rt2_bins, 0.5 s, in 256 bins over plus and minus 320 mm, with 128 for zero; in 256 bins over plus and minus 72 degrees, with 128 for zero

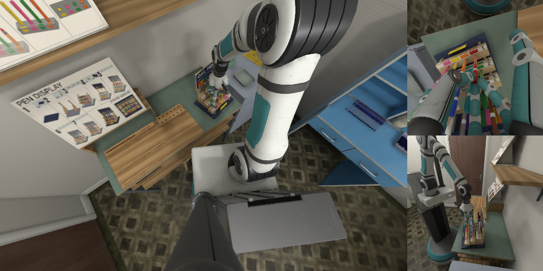R 514 46 1050, 3 0 -100, 59 81 2, 6, tips 0 -11 146, 89 -29 145, 7 9 146, -6 8 147, -89 -29 145. Base. Camera -3 181 1706, 36 -4 -93, -11 -99 0

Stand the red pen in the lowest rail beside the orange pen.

0 128 128 125 126 128 128 255 128 128 128 128 128 128 128 128 128 128 128 128 128 128 128 128 128 128
